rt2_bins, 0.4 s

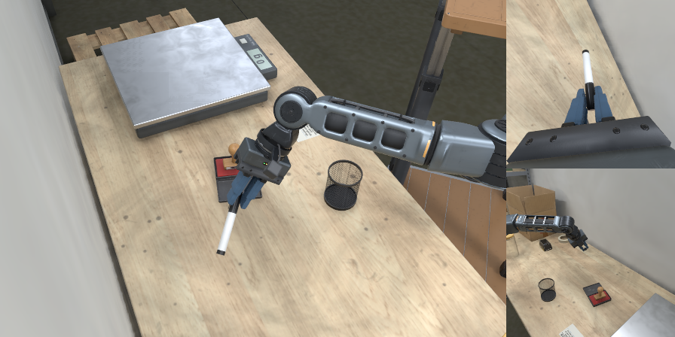R 791 -584 189, 44 -36 -83, 32 -79 51, 18. Camera 1348 -342 954, -63 -24 -74, -35 94 0

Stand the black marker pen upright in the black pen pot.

0 101 152 142 104 166 167 222
